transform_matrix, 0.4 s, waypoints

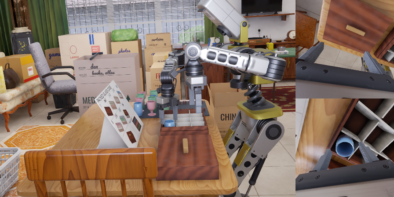R 432 125 855, 0 0 -100, -82 -57 0, 76. L 377 460 1011, 0 0 -100, -3 -100 0, 110. Base. Camera 642 1634 1354, -7 -97 -25, -99 9 -6
right matrix: 0.567 -0.823 -0.001 0.432 -0.823 -0.567 -0.001 0.125 0.000 0.001 -1.000 0.855; gripper: 0.076
left matrix: 1.000 -0.026 0.000 0.377 -0.026 -1.000 0.002 0.460 0.000 -0.002 -1.000 1.011; gripper: 0.110
base: 0.000 0.000 0.000

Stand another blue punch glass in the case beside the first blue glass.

right matrix: 0.568 -0.823 -0.001 0.449 -0.823 -0.568 -0.002 0.073 0.001 0.001 -1.000 0.898
left matrix: 1.000 -0.026 0.000 0.377 -0.026 -1.000 0.003 0.460 0.000 -0.003 -1.000 1.012
